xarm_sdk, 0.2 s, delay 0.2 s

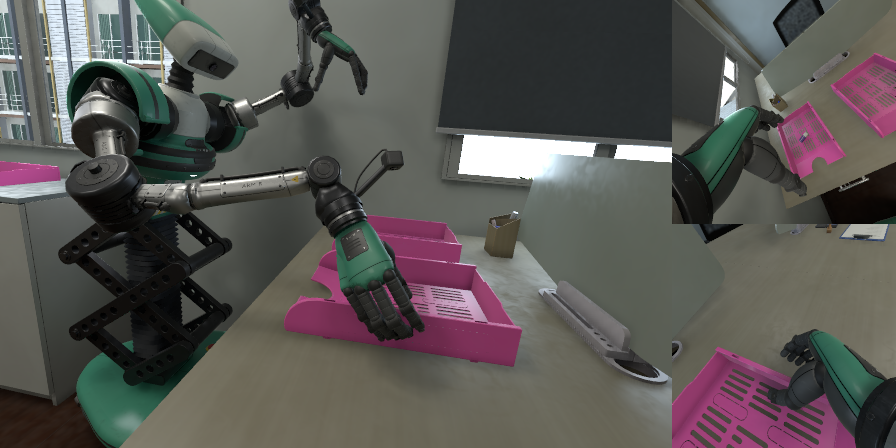R 715 -423 73, 60 22 -77, 13 -98 -18, 55, tips 15 12 124, 21 82 125, 4 82 125, -13 82 122, -28 86 110. L 512 31 428, 0 0 -100, -100 0 0, 96, tips 15 12 123, 21 -106 124, 4 -106 125, -13 -107 122, -28 -104 102. Camera 671 -852 287, -15 96 -24, 98 17 7
right.set_servo_cartesian([714.6, -423.4, 73.0, -167.1, -37.8, -0.1])
right.set_gripper_position(489)
right.move_thumb(15.1, 11.9, 124.4)
right.move_index(20.6, 82.1, 125.3)
right.move_middle(3.6, 82.2, 125.5)
right.move_ring(-12.6, 81.7, 121.8)
right.move_little(-28.0, 85.7, 109.9)
left.set_servo_cartesian([511.6, 31.4, 428.0, 179.9, 0.0, -90.0])
left.set_gripper_position(850)
left.move_thumb(15.1, 12.0, 123.1)
left.move_index(21.1, -105.7, 124.2)
left.move_middle(4.0, -106.2, 125.3)
left.move_ring(-12.5, -106.9, 121.6)
left.move_little(-28.1, -104.4, 102.2)

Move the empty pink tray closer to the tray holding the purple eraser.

right.set_servo_cartesian([697.7, -433.2, 132.8, -167.1, -37.7, -0.1])
right.set_gripper_position(846)
right.move_thumb(15.0, -12.1, 123.5)
right.move_index(20.6, 105.2, 124.5)
right.move_middle(3.6, 106.9, 125.6)
right.move_ring(-12.6, 106.2, 122.0)
right.move_little(-27.7, 101.8, 103.3)
left.set_servo_cartesian([511.6, 31.5, 427.9, 179.9, 0.0, -90.0])
